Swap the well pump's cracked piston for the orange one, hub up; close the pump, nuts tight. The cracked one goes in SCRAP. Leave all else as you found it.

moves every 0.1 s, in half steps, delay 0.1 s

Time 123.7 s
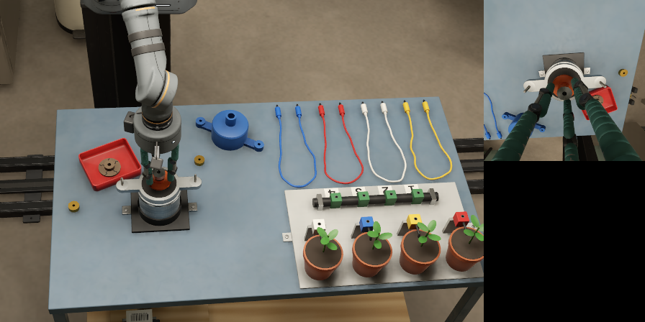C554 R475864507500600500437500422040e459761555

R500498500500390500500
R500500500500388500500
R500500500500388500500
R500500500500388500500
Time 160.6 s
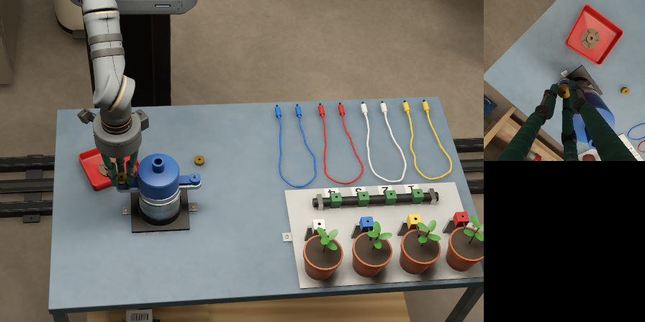C554 R454866505500600500492500600025e441764554

R500502500500618500500
R500502500500618498500
R500502500500618498500
R500502500500618500500
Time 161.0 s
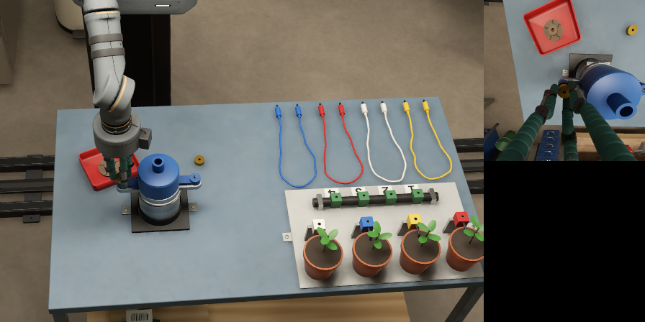C554 R454866505500600500571500570025e442763554

R500502500500618500500
R500502500500618498500
R500502500500618498500
R502502500500618500500
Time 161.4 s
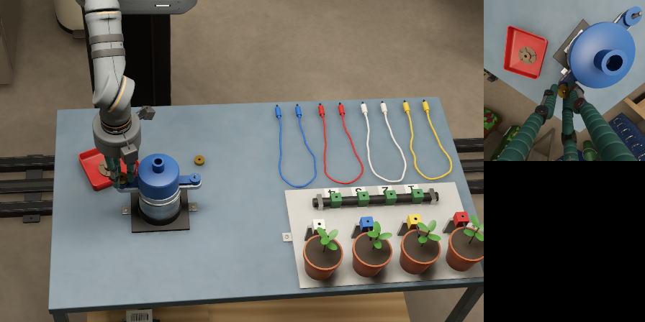C554 R453866505500600500599500490025e443762554

R502502500500618500500
R502502500500618500500
R502502500500618500500
R502502500498618500500e500498502
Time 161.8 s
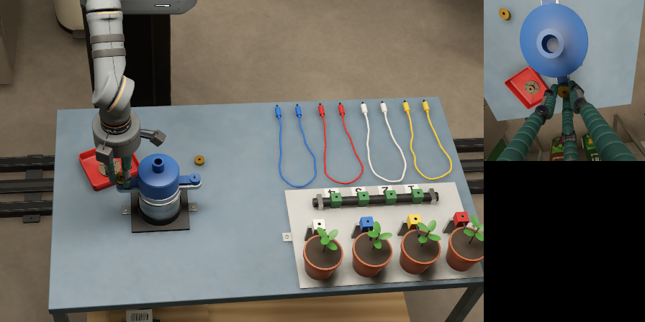C554 R453866505500600500556501417025e445762553

R502502500500618500500
R502502498500616498500
R502502498500618498500
R502502498500618500500
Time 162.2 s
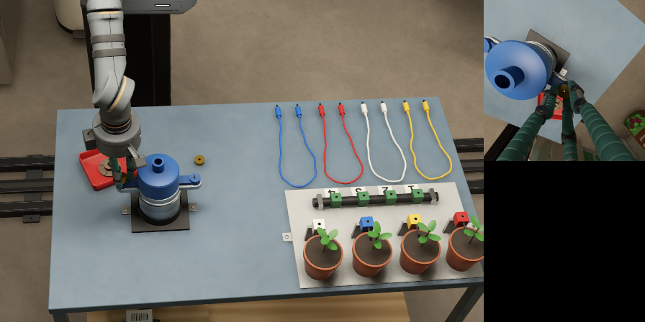C554 R454866505500600500472500404025e445761553

R502502498500618500500
R500502498498618498500
R500502498498610500500
R500502498500570500500
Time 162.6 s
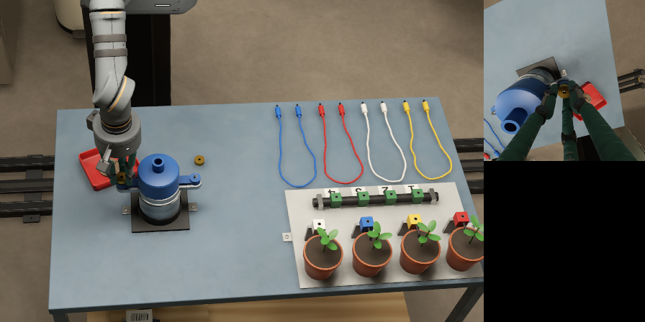C554 R454866505500600500408500461025e447760553

hold
hold
hold
R500502498500500500510
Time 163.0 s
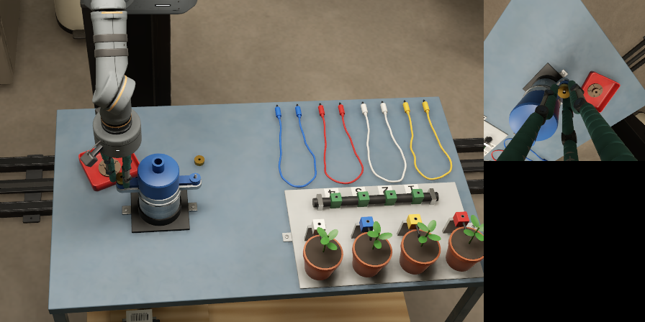C554 R454866505500600500400500491025e448760553

hold
hold
hold
R500498500500474500500
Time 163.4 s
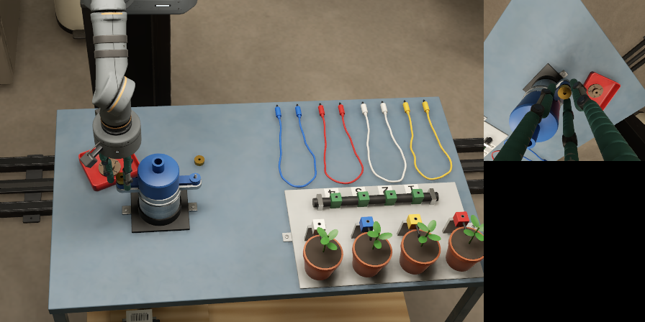C554 R454867505500600500400500491035e448760553

R500500500500430500500
R500500500500400500500
R498500500500390500500
R500500500500390500500
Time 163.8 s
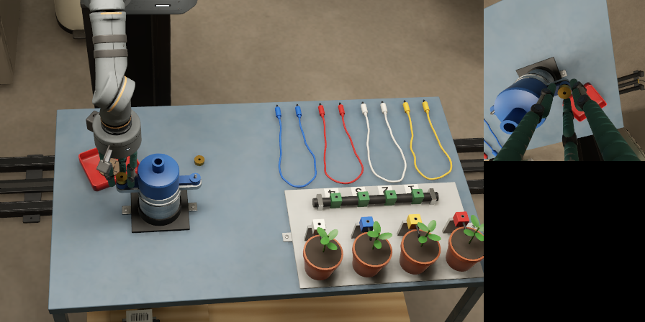C554 R454867505500600500419500441035e447760553

R500500500500388500500
R500500500500388500500
R500500500500390500500
R500500500500390500500
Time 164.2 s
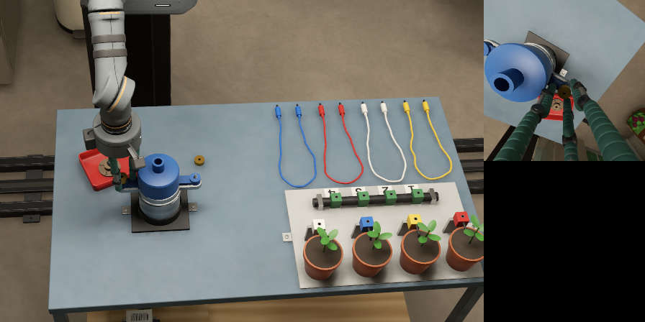C554 R454867505500600500489500401035e446761553

R500500500500390500500
R500500500500390500500
R500498500500390500500
R500498500500388500500
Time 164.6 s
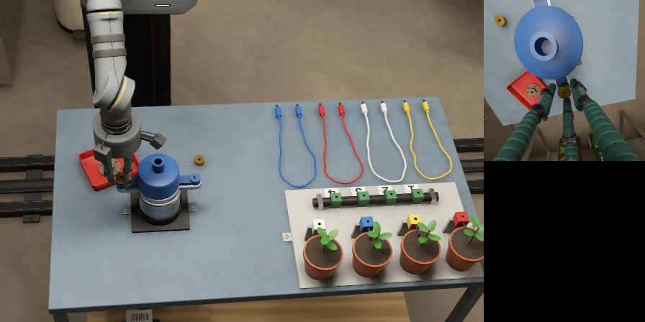C554 R454867505500600500566500425035e444761554

R500500500500390500500
R500500500500390500500
R500500500500388500500
R500500500500390500500
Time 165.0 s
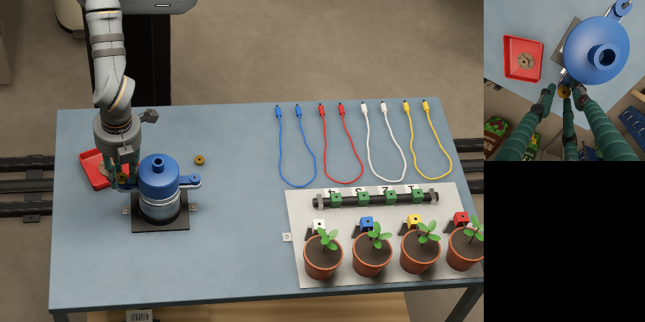C554 R454866505500600500600500497035e443762554

R500500500500390500500
R500500500500388500500
R500500500500388500500e490508502
R500500500500390502500
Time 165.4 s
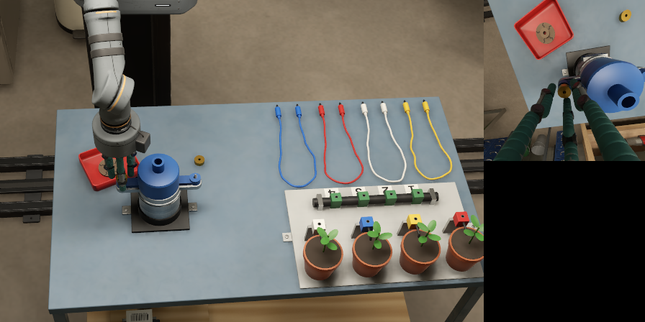C554 R454866505500600500576500565035e442762554

R500500500500390502500
R502500500500414500484
R500500500500456500500
hold
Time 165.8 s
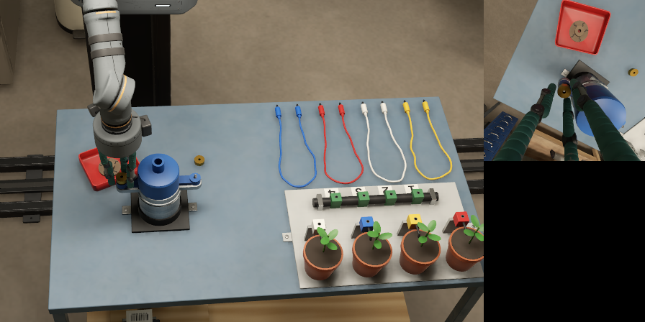C554 R454866505500600500507500600033e441764555

hold
hold
hold
hold
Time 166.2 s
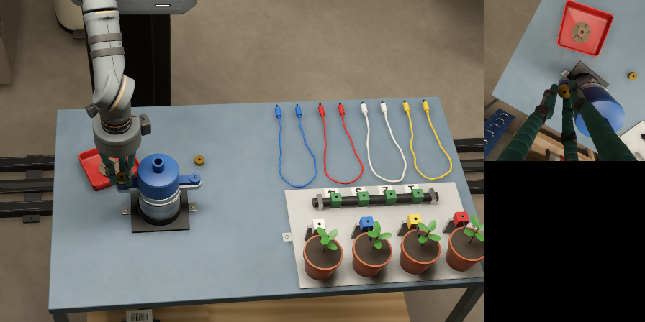C554 R454866505500600500506500600025e441764555

R500500500500500500492
R500500500500528500500
R500500500500576500500
R500500500500608498500
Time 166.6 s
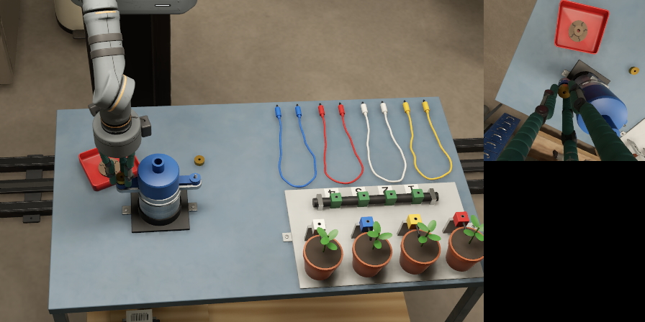C554 R454866505500600500522500598025e441764555

R500500500500618498500
R502500500500620498500
R502500500500620498500
R502500500500620498500
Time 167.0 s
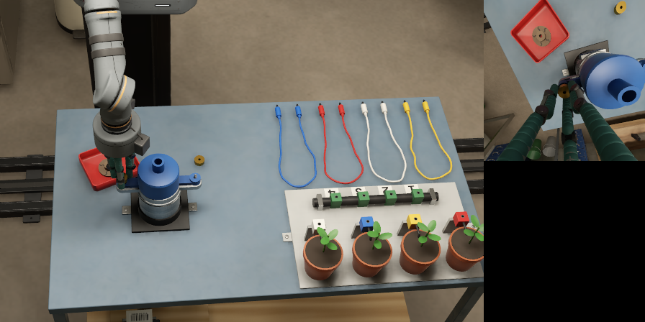C554 R454866505499600500589501546025e442763554

R502500500500622498500
R502500500500622498500
R502500500500620498500e498500500
R502500500500620498500
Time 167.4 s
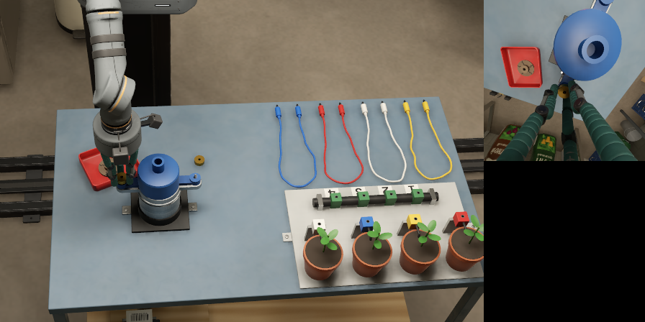C554 R454866505499600500591501459025e444762554

R500500498498622498500
R500500498498620498500
R500500498500618500500
R500500498500620500500
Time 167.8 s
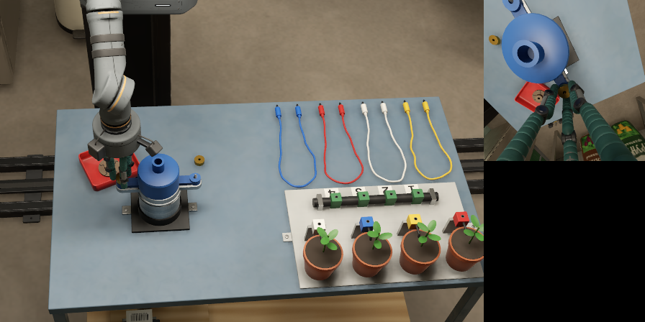C554 R454866505500600500525500403025e444761554

R500500498500622500500
R500500498500620500500
R500500498500620500500
R500500498500620500500
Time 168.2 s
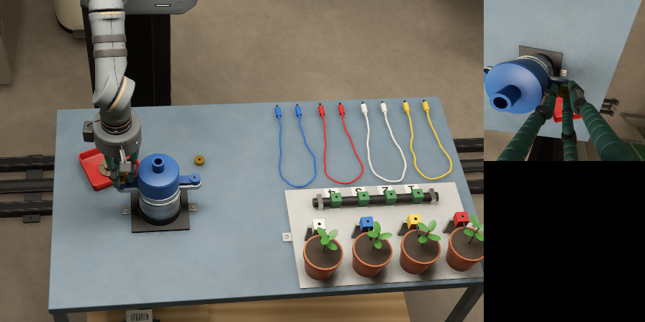C554 R454866505500600500448500414025e446761553

R500500498500620500500
R500500498500594500500
R500500500500546500500
hold
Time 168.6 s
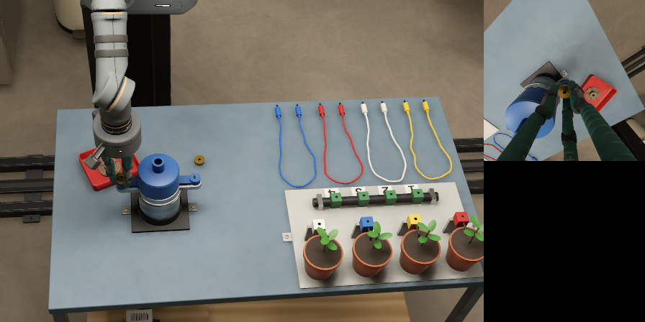C554 R454866505500600500401500483025e448760553

hold
R500500500500500500510
hold
hold
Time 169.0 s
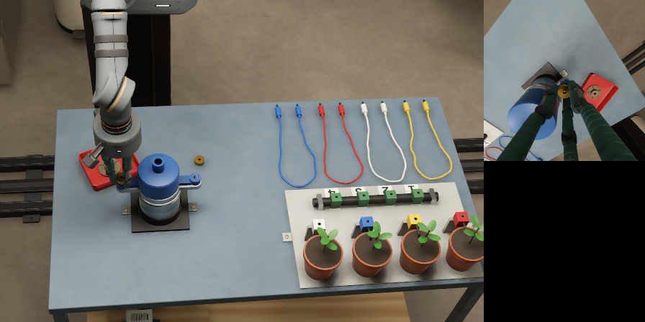C554 R454866505500600500401500485028e448760553

hold
R500500500500490500500
R500500500500450500500e488502502
R500500500500406500500
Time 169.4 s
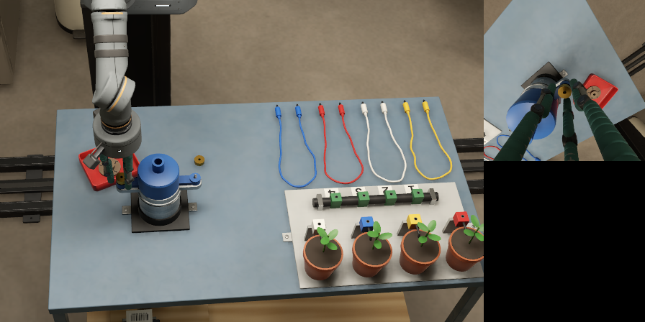C554 R454866505500600500402500483035e448760553

R498500500500384500500
R500500500500378500500
R500500500500378500500
R500500500500380500500
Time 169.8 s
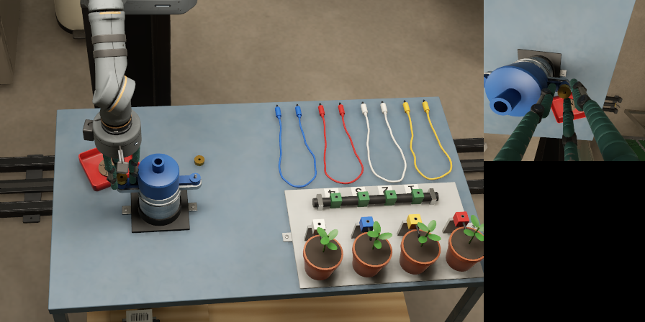C554 R454866505499600500453500412035e446761554

R500500500500380500500
R500500500500380500500
R500500500500380500500
R500500500500380500500
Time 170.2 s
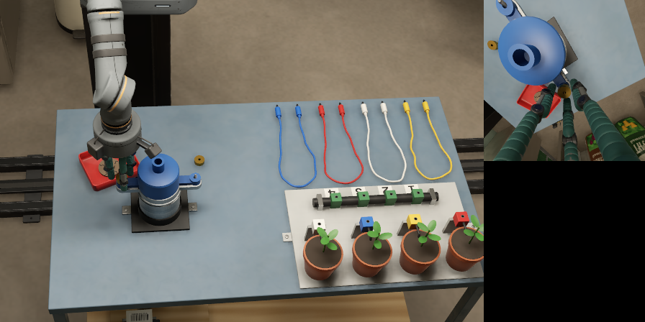C554 R454866505499600500539500408035e445761554

R500500500500380500500
R500500500500380500500
R500500500500380500500
R500500500500380500500
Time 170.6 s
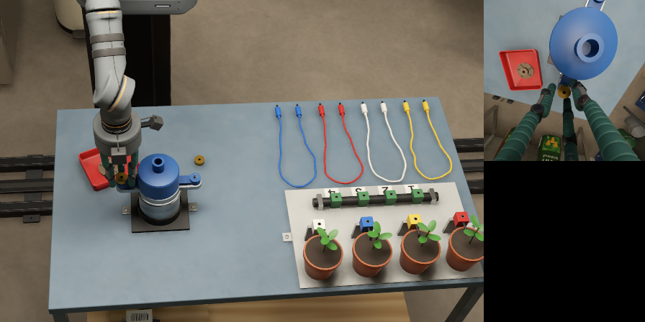C554 R454866505500600500596500473035e443762554

R500500500500380500500
R500500500500380500500
R500500500500380502500
R500500500500380502500
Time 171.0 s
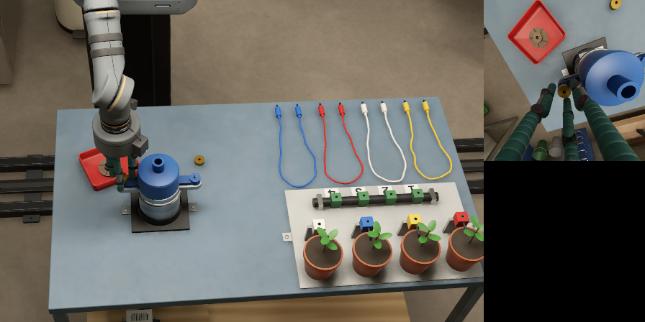C554 R454866505500600499581500559035e442763554

R500500500500380500500
R500500500500388500484
R500500500500428500500
hold
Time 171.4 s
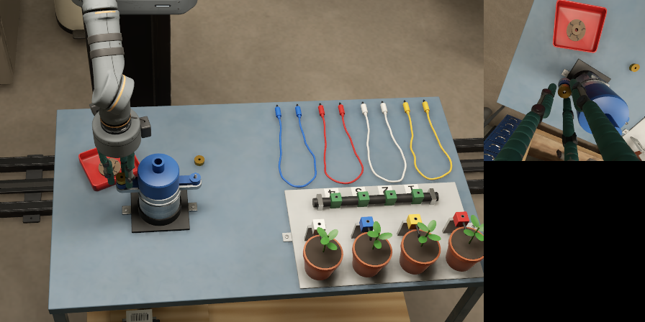C554 R453866505500600500511500599030e441763555

R502500500500496500500
hold
hold
R502500500500510500490
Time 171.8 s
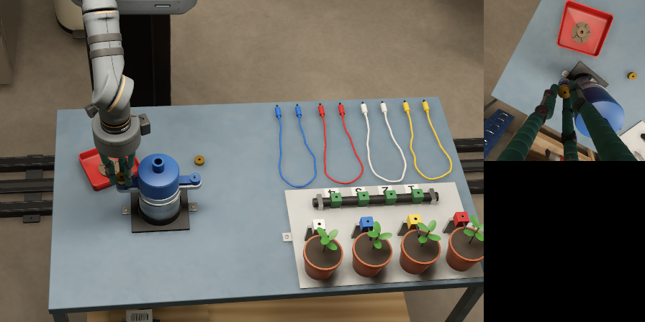C554 R453866505500600500506500600025e441763555

R502500500500550500500
R502500500500594500500
R502500500500616500500e500504498
R502500498500622500500
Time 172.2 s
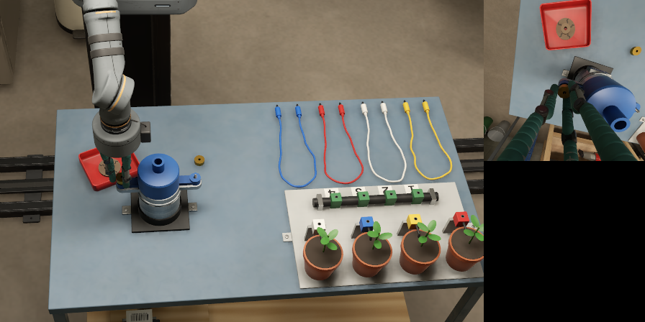C554 R454866505500600500551500586024e442763554

R502500498500622498500
R502500498500620498500
R502500498500620498500
R500500498500622498500
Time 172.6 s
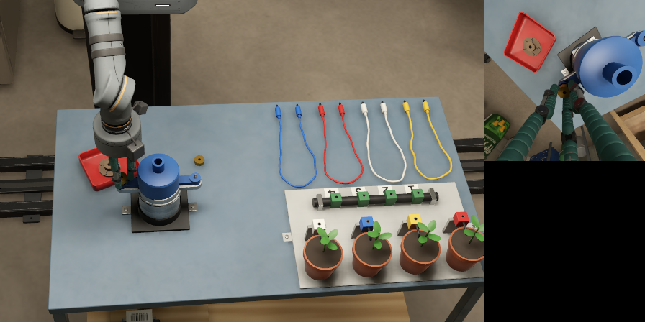C554 R454866505499600500599501514024e442763554

R500500498500620498500
R500500498500622498500
R500500498500620498500
R500500498500620498500
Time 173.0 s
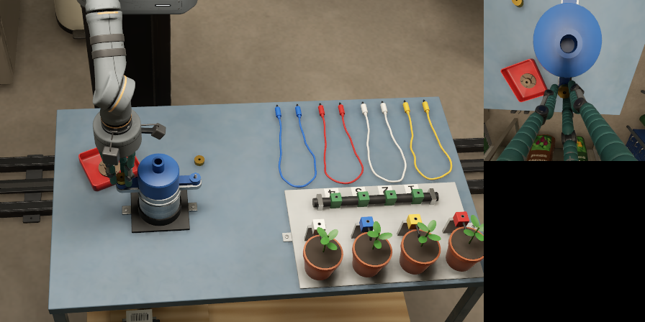C554 R454866505500600500572500431024e443762554

R500500498500620500500
R500500498500620500500
R500500498500622500500
R500500500500622500500
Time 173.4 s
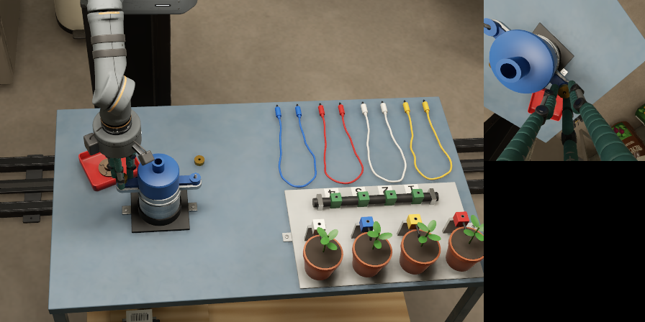C554 R454866505500600500491500400024e445761553

R500500500500620500500
R500500500500620500500
R500500500500620500500
R500500500500612500500e500500500
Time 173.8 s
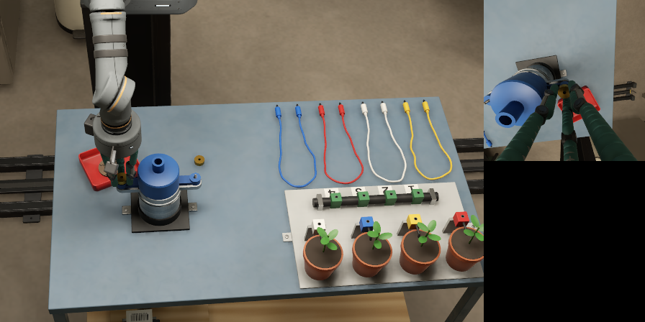C554 R454867505500600500417500445024e447760553

R500500500500572500500
hold
hold
hold
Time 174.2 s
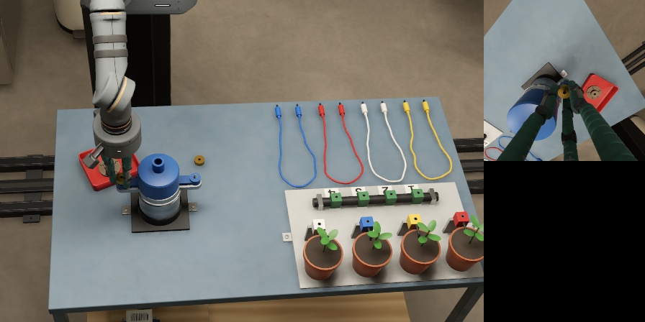C554 R454867505500600500401500485024e447760553

R500500500500500500510
hold
hold
hold
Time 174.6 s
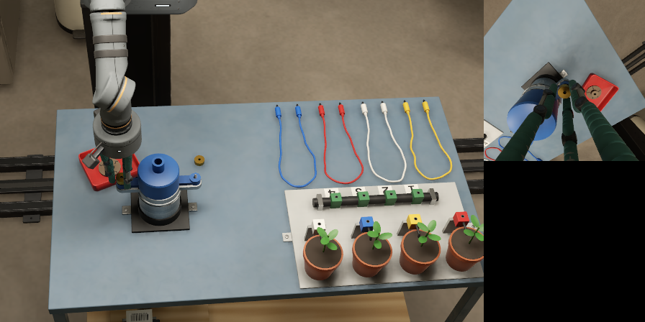C554 R454867505500600500401500485032e447760553

hold
hold
R500500500500474500500
R500500500500428500500
R500500500500396500500
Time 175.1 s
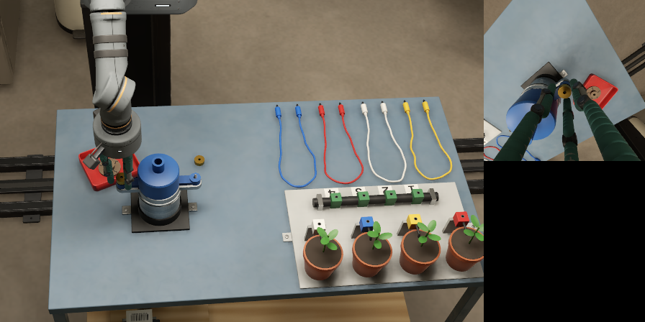C554 R454867505500600500402500483035e447760553

R500500500500386500500
R500500500500384500500
R500500500500384500500
R500500500500384500500
